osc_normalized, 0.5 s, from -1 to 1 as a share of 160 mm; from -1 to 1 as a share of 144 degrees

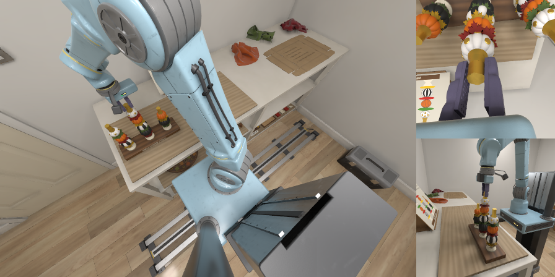R 469 203 278, 0 0 -100, -11 99 0, 18. Camera -8 148 701, 37 -27 -89, -58 -81 0

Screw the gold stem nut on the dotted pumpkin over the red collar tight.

[0.039, -0.014, -0.004, -0.001, -0.001, -0.339, 0.73]
